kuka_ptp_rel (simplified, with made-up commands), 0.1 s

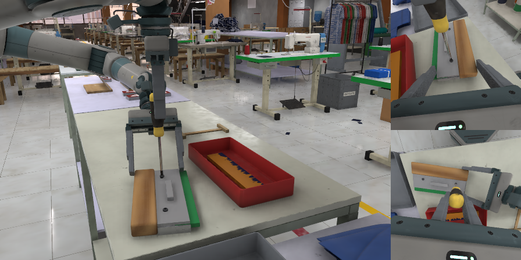R joints 105 46 -98 113 -79 89 78, 553 -232 189, 0 0 -100, 21 98 0, 31. L joints 74 14 -92 91 -78 40 -39, 545 -199 36, -15 -75 -64, -98 19 0, 111. Torso joints 706. Base. Camera 384 -969 389, 31 90 -31, 94 -33 -2

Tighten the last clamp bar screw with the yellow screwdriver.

R: PTP_REL {A1 0.48, A2 0.05, A3 -0.64, A4 0.18, A5 0.01, A6 -0.34, A7 12.18}
R: GRIP(0.0)
L: GRIP(106.8)
